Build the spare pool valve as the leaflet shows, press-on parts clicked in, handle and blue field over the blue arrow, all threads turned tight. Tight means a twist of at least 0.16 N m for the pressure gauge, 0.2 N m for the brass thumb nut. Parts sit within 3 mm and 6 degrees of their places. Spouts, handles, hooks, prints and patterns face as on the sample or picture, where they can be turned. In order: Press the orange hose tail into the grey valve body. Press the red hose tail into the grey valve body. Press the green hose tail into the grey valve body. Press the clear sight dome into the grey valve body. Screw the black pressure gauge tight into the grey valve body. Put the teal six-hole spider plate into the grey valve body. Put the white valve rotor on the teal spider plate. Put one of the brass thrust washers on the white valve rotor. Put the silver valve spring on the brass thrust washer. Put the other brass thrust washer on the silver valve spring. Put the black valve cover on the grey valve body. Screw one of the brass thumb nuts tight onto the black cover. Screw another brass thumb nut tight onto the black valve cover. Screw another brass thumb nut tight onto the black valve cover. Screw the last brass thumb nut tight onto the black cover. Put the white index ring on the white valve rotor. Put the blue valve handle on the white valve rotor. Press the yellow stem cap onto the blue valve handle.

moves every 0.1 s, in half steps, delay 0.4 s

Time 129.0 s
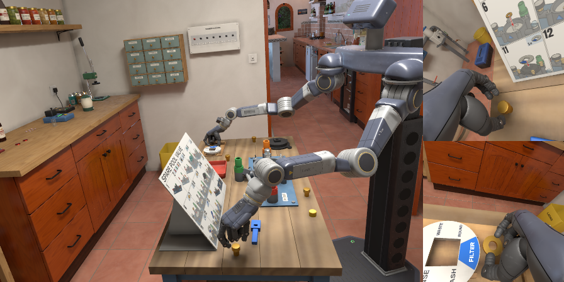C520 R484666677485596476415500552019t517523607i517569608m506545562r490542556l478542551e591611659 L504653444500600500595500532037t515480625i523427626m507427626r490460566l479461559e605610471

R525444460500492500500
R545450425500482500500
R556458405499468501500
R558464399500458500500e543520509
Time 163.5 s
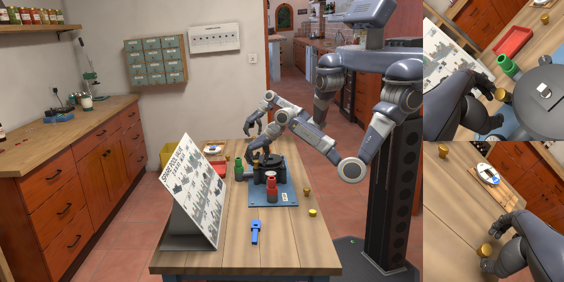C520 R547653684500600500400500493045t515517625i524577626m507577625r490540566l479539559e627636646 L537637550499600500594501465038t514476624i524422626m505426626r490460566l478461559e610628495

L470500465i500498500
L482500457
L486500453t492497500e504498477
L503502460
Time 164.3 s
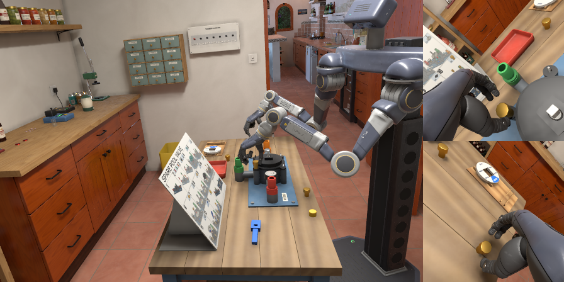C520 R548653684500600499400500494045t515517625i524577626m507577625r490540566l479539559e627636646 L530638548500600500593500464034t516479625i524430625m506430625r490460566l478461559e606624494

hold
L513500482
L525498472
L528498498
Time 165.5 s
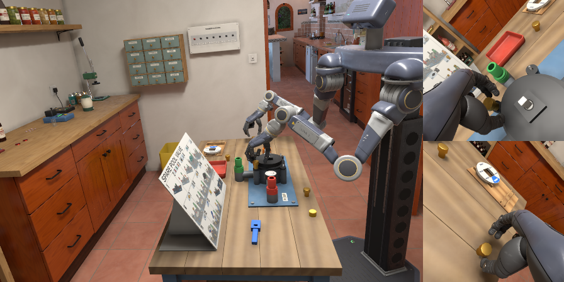C520 R548654684500600499400500494045t515517625i524577626m507577625r490540566l479539559e627636646 L538638557500600500593500464032t515477625i523431625m506428626r490460566l478461559e608627497

L489500450t492497499i500499500
L514500443t488493499
L543500455t490489498e535524473
L548500497t498497499
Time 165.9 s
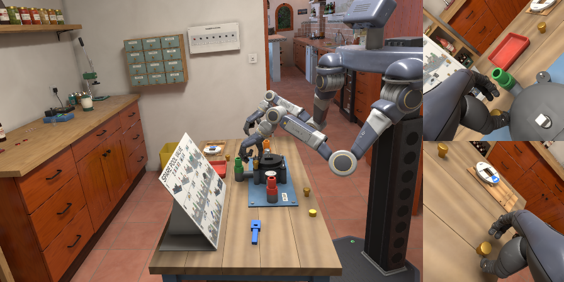C520 R548653684500600499400500494045t515517625i524577626m507577625r490540566l479539559e627636646 L530638553500600500593500463037t525482625i523430625m506430625r490460566l478461559e605624497

L536498538t501500500
L532500561t503502501
L528500571i501507499
L496500558i501512499m501500500
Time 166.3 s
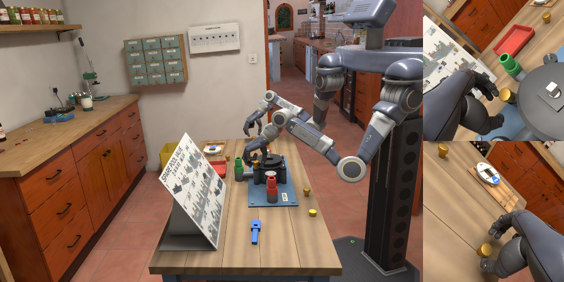C520 R548653684500600500400500493045t515517625i524577626m507577625r490540566l479539559e627636646 L536638545499600500593501464031t512475624i523428625m507430625r490460566l478461559e611628492

L459500533m502508499
L450498493i501501500
L468500466i500498500m500501500
L482500454
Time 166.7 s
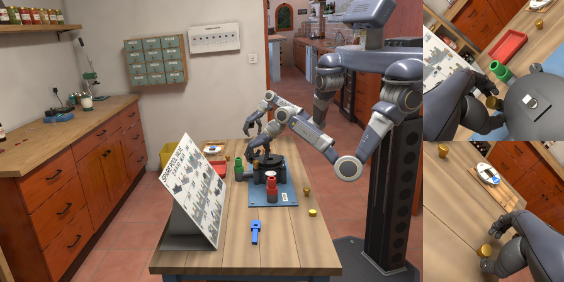C520 R548653684500600499400500493045t515517625i524577626m507577625r490540566l479539559e627636646 L537638556500600500593500464033t515477625i523430625m506427626r490460566l478461559e608627497

L486500450t492498499m500499500
L503500457t489497499
L520500475t485492499
L527502506t493494499
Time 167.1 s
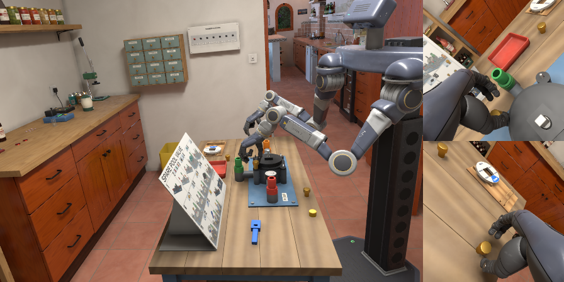C520 R548653685500600499400500494045t515517625i524577626m507577625r490540566l479539559e627636646 L530638554500600501593500463034t528480625i524430625m506430625r490460566l478461559e605624496

L521498524t498498500
L514498520t501500500
hold
hold
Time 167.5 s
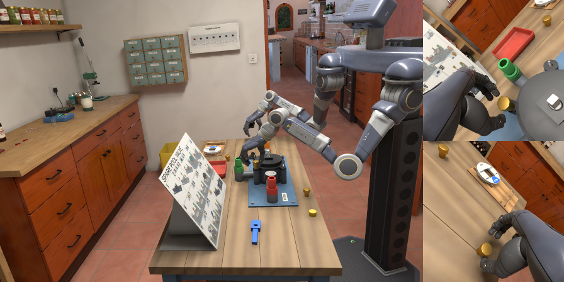C520 R547653684500600500400500493045t515517625i524577626m507577625r490540566l479539559e627636646 L533638548500600500593500464031t514476624i524430625m506430625r490460566l478461559e608626494

hold
L501498499500502500500t500497500i500504500m500504500
L503498500500506500500t500496500m500505500
L503498500500506500500i500504500m500505500
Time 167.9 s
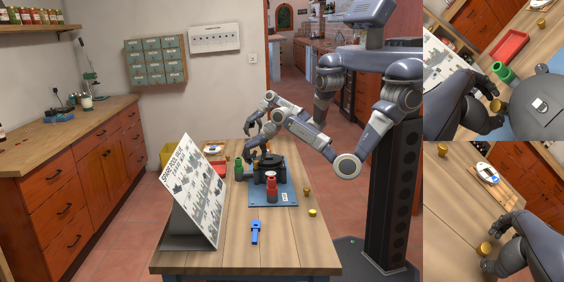C520 R548653684500600499400500494045t515517625i524577626m507577625r490540566l479539559e627636646 L534638551500600500593500463031t515476624i524430625m506429625r490460566l478461559e608626495

L501498499500506500500t500496500i500504500m500505500
L501498499500508500500i500504500m500505500
L501498499501510501500t500501500i500505500m500506500
L503500497501522501500i500505500m500500499
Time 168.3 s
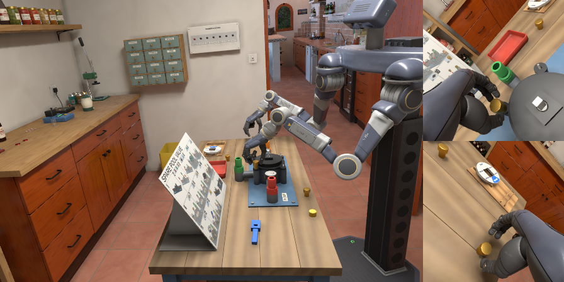C520 R548653684500600499400500493045t515517625i524577626m507577625r490540566l479539559e627636646 L534638551500600500592500460024t515473624i524434625m506434625r490460566l478461559e608626495

L503500497500536500500t501492498i499502499m500504498
L504500498499556499500t502479494i498508497m499510495r500500497l501499498e485480478
L504498498500572500500t503468488i497514494m499515493
L504498498500578500500t501475492i498513496m499512495r500500497l501499497
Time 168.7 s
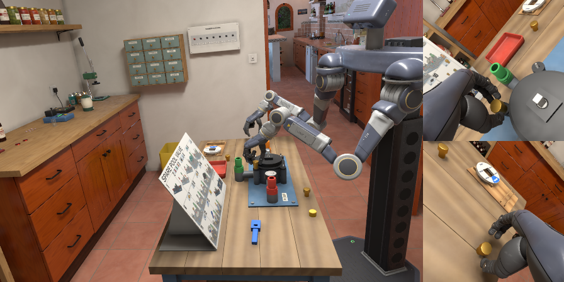C520 R548653684500600499400500493045t515517625i524577626m507577625r490540566l479539559e627636646 L534638551499600500587501451022t515474624i524437626m506437626r490460566l478461559e608626494

L503498500500580500500t498477492i498513495r500500497
L504498501500580500500t495475490i498517494m500512494r500500497l500500498
L506498503503578500500t493473488i498519493m501512494r500500497l500500498
L507496501503564500500t491472488i498520493m501512494r500500497l500500498
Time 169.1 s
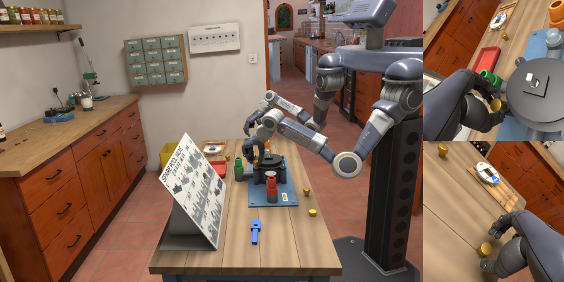C520 R548653684500600499400500493045t515517625i524577626m507577625r490540566l479539559e627636646 L534638551500600499554500416017t520469624i523436625m505439625r490460563l479460557e604621490

L507496501500548500500t489472488l500499498
L507496501500526500500t488472488i497519493r500499497l500499498
L507496501500510500500
L506496500t490471487i497517493l500499498
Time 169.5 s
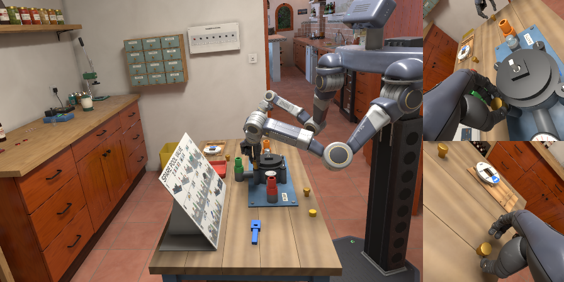C520 R548654684500600499400500493045t515517625i524577626m507577625r490540566l479539559e627636646 L533638551500600500503500400015t524468623i524436625m505441624r490460560l479460554e596612492

Lr499499499
Lt494478492i498513496m500510495
L506496500500498500500t498492498i499504499m500504499r500499500l500500501
L506498500500492500500t501500500i500499500m500499500r501501501l500501501
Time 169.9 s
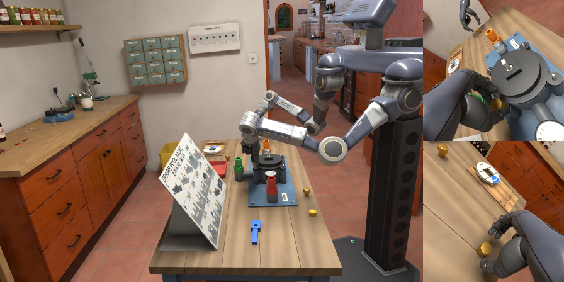C520 R548653684500600499400500494045t515517625i524577626m507577625r490540566l479539559e627636646 L534638551500600500491500400016t520469624i525437625m505440625r490459557l478459552e594609494

L504498498500476500500t501502500i500497500m500498500
L504498498500454500500t500502500i500496500m500497500
L504500498500430500500t500503500i500495500m500496500
L504500498500414500500t498505500i499495500m501492500r499500503l501501502
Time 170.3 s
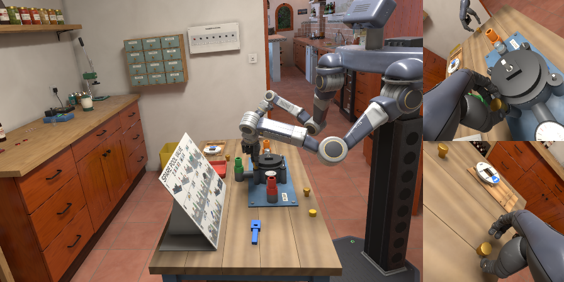C520 R548653684500600499400500493045t515517625i524577626m507577625r490540566l479539559e627636646 L534638551500600500494500400018t520471624i525436625m505439625r490458557l478459552e594610494

L501498499501422501500t497504500i499497500m501494500r499500504l501502503
L501498499501444501500t496502500m501496500r500501504l501501505
L501498499500470500500m501499500r500501503e508508497
Lt498500500r500500502l500500503
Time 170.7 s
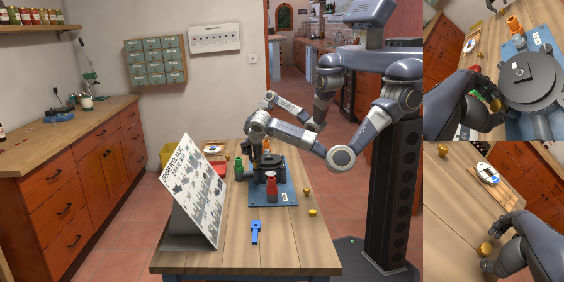C520 R548653684500600499400500493045t515517625i524577626m507577625r490540566l479539559e627636646 L534638551500600500541500409027t520475624i525431625m505433625r491460558l478459553e602619491

Lr500500502
Lr500500502l500500502
Lt499496500i500504500m500505500r500500503
L503500500500502500500t500495500i500505500
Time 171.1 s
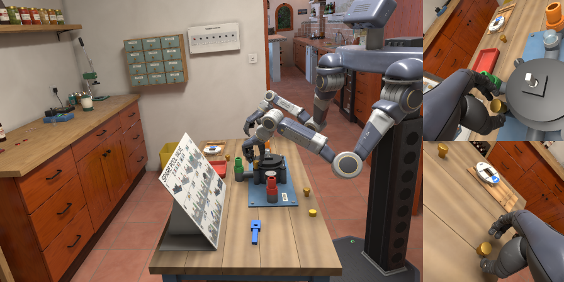C520 R548654684500600499400500494045t515517625i524577626m507577625r490540566l479539559e627636646 L534638551500600500564500423032t516477624i524430625m506430625r490460563l479461558e605622490

L501500499500506500500i500505500m500505500
L501498499500508500500t500496500i500505500m500506500
L501498499500506500500t500501500i500505500m500505500
L503498500500508500500i500505500m500503500
L504500498500512500500t500492498i499503499m500503498r500499499
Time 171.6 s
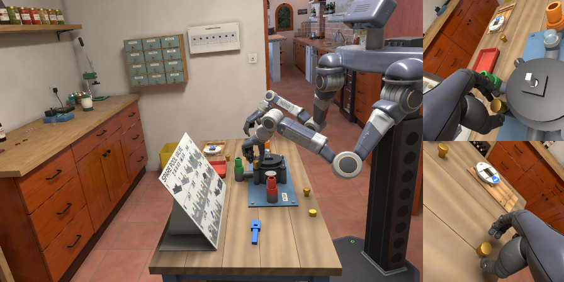C520 R548653684500600499400500493045t515517625i524577626m507577625r490540566l479539559e627636646 L534638551500600500563500422024t515473624i524434625m506434626r490460566l479461560e605622490

L504500498500522500500t501478494i498508497m500508496r500500497l500500498
L503500497500534500500t503468488i497514494m499514493
L501498499500552500500t503468487i497517494m499516493r500500497l501500497
L503498500500568500500t501468487i498518493m499517492r500500497
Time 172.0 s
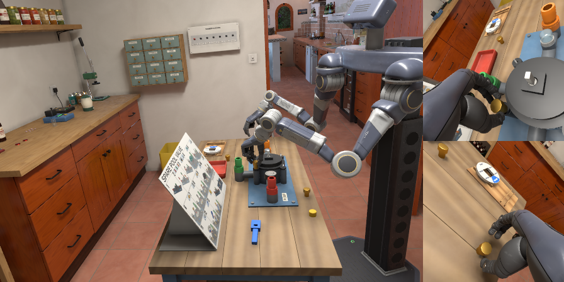C520 R548654684500600499400500493045t515517625i524577626m507577625r490540566l479539559e627636646 L534638552500600500558500418022t515474625i524437626m506437626r490460566l479461560e604621490

L503498500501576501500i498519493m500515493r500500497l501499498
L506498500501576501500t496469487r500500497l500500498
L506496500500562500500r500500497l500500498
L506496500500544500500t492470487l500500498
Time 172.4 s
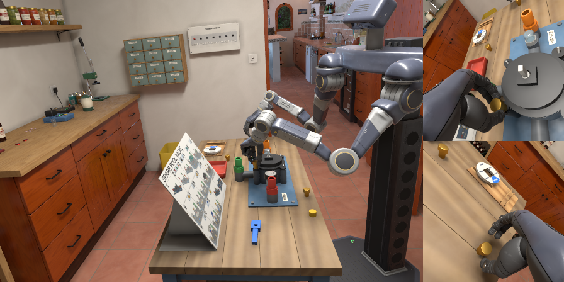C520 R548653684500600499400500493045t515517625i524577626m507577625r490540566l479539559e627636646 L534638551500600500529500404017t519470624i523436625m505439625r490460563l479461557e599615491

L507496498501524501500t490470487r500499497l500499498
hold
L507496498500504500500t488470487l500499498
hold
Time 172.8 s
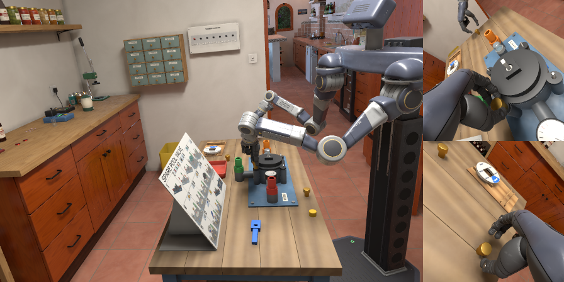C520 R548654684500600499400500493045t515517625i524577626m507577625r490540566l479539559e627636646 L533638551500600500481500402015t524469624i524436626m505441625r490460560l479460554e591606496

Lt487470487r499499499
Rt500504500i500496500m500496500
R503508500i500498500m500498500 Lt485470487r499499499l500499499
R503518500t500509499i500496499m500496499r500500498l500500498
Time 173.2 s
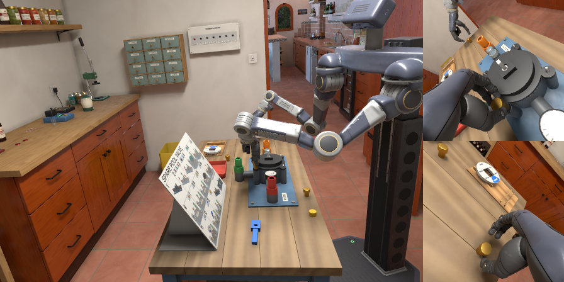C520 R548653684500600499400500494045t515517625i524577626m507577625r490540566l479539559e627636646 L533638551500600500474500403015t524469624i524436626m505441625r491459557l479459552e591605497

R504520498t500501500i500499500m500499500r499500500l500500501
R504518498t500505499i500496499m500496499r500500499l500500499 Lt484470486r500498500
R504510498t500499500i500499500m500498500r500500501l500500501
R503502497t500504500i500498500
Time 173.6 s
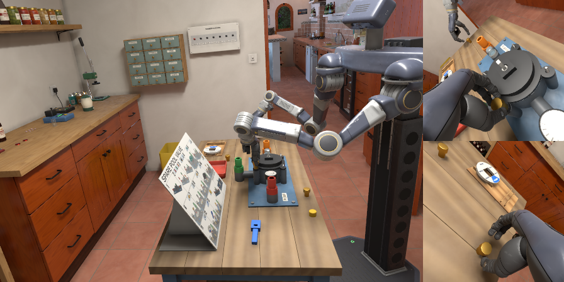C520 R548655684500600499400500493040t515520625i524574625m507575625r490540566l479539559e627637645 L533638551500600500474500403015t523469624i524436626m505441625r490458556l478458551e591605497

Rt500498501i500500501
hold
Rt500503500i500497500m500497500 Lt493477491i498514495m501509495
Rt500506500i500494500m500496501 Lt509494499i499505499m500503499
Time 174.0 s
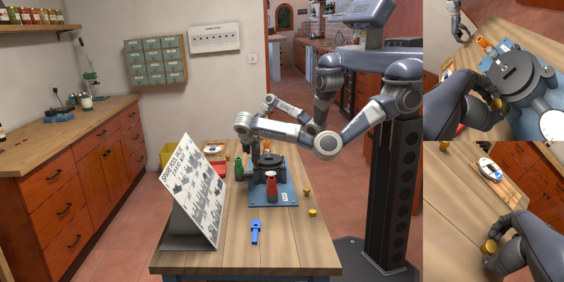C520 R548659684500600499400500493033t515524624i524572625m507572625r490540565l479539559e628638644 L533638551500600500474500403015t521469624i524436626m505441625r490457556l478458551e591605496

R504496498i500494500m500496501 L508490491t514515506i500496501m499496501
Rt500505500i500495500m500495500 L509474490t514516506i500494501m499494502
Rt500505500i500494500m500494500 L513460485497496500500t515515504i500494500m499493501
Rt500500499i500499500m500494500 L531460477499486501500t510510502i500494500m500493501
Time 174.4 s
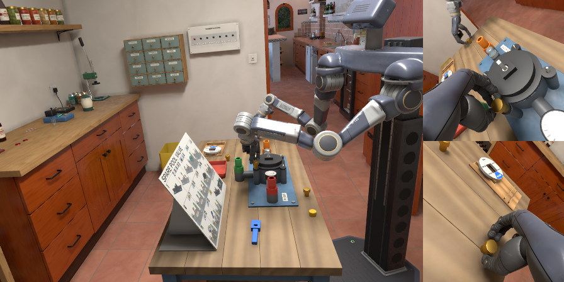C520 R548659684500600499400500494031t515525625i524570625m507570625r490540566l479539559e628638644 L533638552500600501473501404000t502454617i524440625m506444624r490457556l478458551e590605497

Rt500503499i500498499m500499499 L553468464500476500500t503509501i500494500m500490500r500500503l500501501e535540448
Rt500509497i499496498m499498498r500500499l500500499 L574496451500466500500t499506501m501492500r500502506l501502505e563568436
Rt501515496i499494498m499497497r500500497l500500497 L589524440500458500500t497504500m501494500r500504505l500502504
Rt501512497m500496499l501500497 L594536437501456499500t497501500i499499500m501498500r500502505l501502506
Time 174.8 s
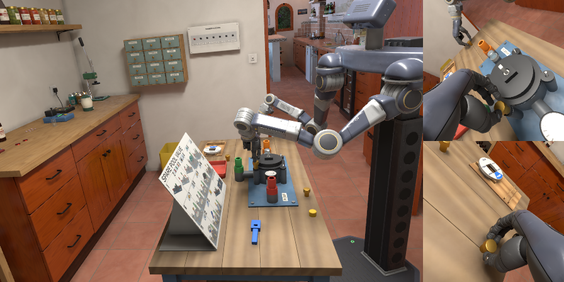C520 R548658684500600499400500493021t515528625i524565626m507565626r490540566l479539559e628638644 L535632550499600500475500403020t517471623i524434625m504438625r490457556l478458551e592606494

Rr500500497 L593536438501456499500m501499500r500500502
Rm500495499r500500497l501501498 L593538438499456499500r500499503l501500504
Rt501511497l501501498 L591542440499456499500r500500502l500500502
Rt501512497r500500497l500500498 L582550444499460499500
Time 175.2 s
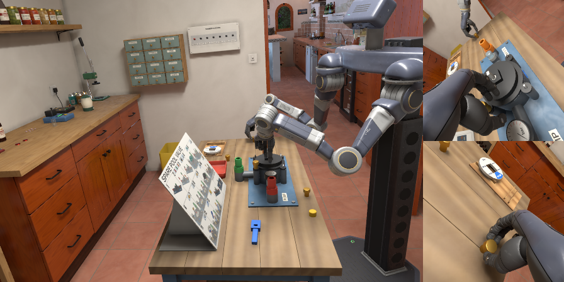C520 R548659684500600499400500493020t515530624i524564625m506565625r490540564l479539558e628638644 L552633539499600500502500400034t517478624i524428626m505429625r490460562l478460555e610624481

Rm500495498r500500497l500500498 L568558454499466499500r500501501
Rt502512497i499493499l500500498 L545556471499478499500
Rr500501498l500501498 L523546486499492499500
Rt502513497i499493498m500494498l500501498 L508528494
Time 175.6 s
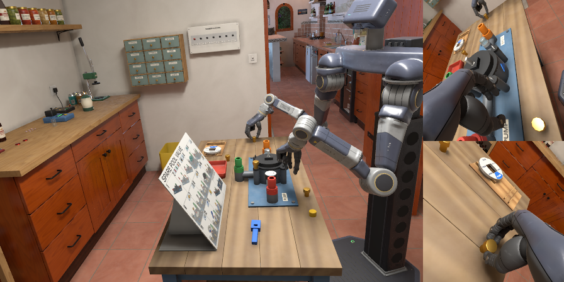C520 R548659684500600499400500493020t515530624i524564625m506564625r490540561l479540555e627638644 L572642526499600501536501407035t516478624i523428626m506428625r490459565l479461559e639640486

Rr499501498
Rr499501499l500501499
Rt501514496i499493498
R503494500r500502499
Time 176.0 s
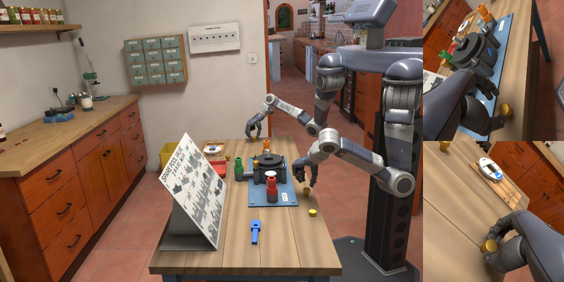C520 R548659684500600499400500494019t515530624i524564626m506564625r491541558l479540552e627638644 L580653521500600501548501412035t516478624i523428626m506428625r490460566l478461559e652645497

R501474499i499492498m500494497
R501454490
R497448452500494500500t502515496
R492454413501488499500
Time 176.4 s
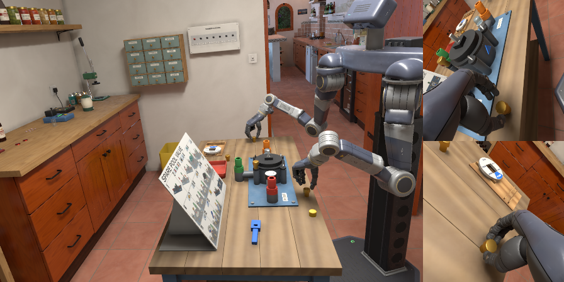C520 R548659684500600499400500493019t515530624i524564626m506564625r490542557l478541551e627638644 L580653521500600500548500412035t516478624i523428626m506428625r490460566l478461559e652645496

R489462389501482499500
R490470382500478500500e498508482
R490472382499476501500
R489472383499474501500
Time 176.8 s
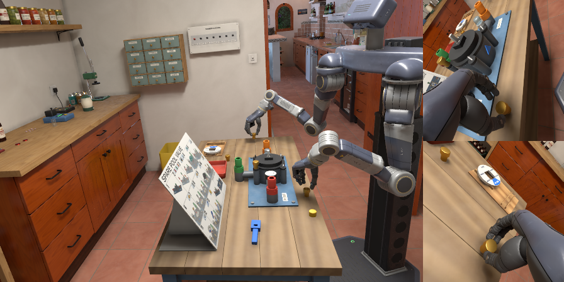C520 R547650677500600500400500490019t515530624i524564626m507564625r490543556l478542551e626638644 L580653521500600500548500412035t516478624i523428626m506428625r490460566l478461559e652645496

R488472382499474499500
R489472380499474499500
R489472380500474500500
R489472380499474501500e465490509
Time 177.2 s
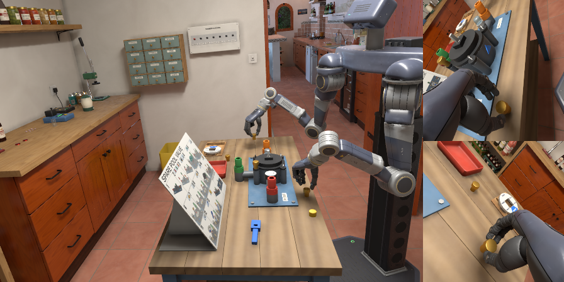C520 R545643652500600500403500474019t515530624i524564626m507564625r490543556l478542551e625639640 L580653521500600500548500412035t516478624i523428626m506428625r490460566l478461559e652645496

R490472382499476501500e458484514
R489472383500476500500
R489472383500474500500
R489474383497476500500
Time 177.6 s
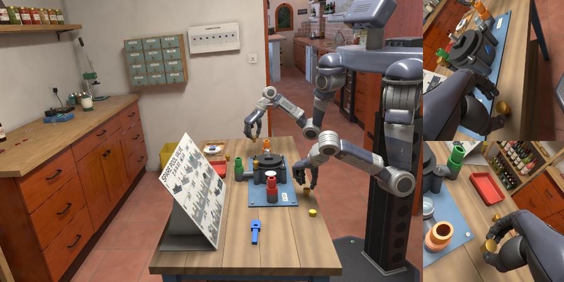C520 R542637625500600500411500455019t515530624i524564626m507564625r490543556l478542551e618638640 L580653521500600500548500412035t516478624i523428626m506428625r490460566l478461559e652645496

R489478386497480500500
R490484394499482501500
R495506431
R500526470
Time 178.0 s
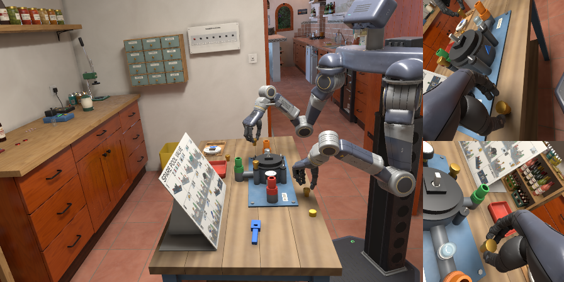C520 R539631599500600501421501439019t515530624i524564626m507564625r490543556l478542551e604633641 L580653521500600500548500412035t516478624i523428626m506428625r490460566l478461559e652645496

R502522491
hold
R501500501500498500500
hold
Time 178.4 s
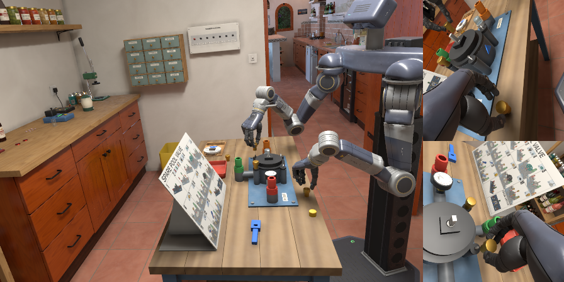C520 R537631580500600500427500431019t515530624i524564626m507564625r490543556l478542551e597632637 L580653521500600500548500412035t516478624i523428626m506428625r490460566l478461559e652645496

hold
hold
hold
hold
